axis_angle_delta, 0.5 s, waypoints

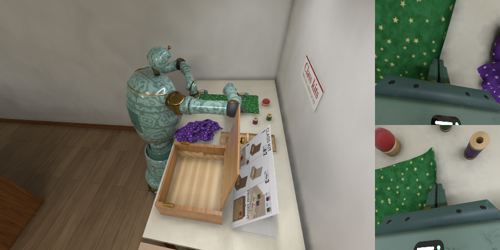R 550 -386 21, 33 -40 -85, -78 -63 -1, 2. L 338 -124 19, 8 -11 -99, -78 -63 1, 2. Base. Camera -298 -1027 959, 35 62 -70, 79 -60 -14

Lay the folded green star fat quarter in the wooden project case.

right position: 0.0 0.0 0.5; rotation: 0.98 0.07 -0.17 0.4; gripper: 2.9
left position: 0.0 0.1 0.5; rotation: 0.44 -0.74 0.51 0.3; gripper: 2.9
base: 0.0 0.0 0.0
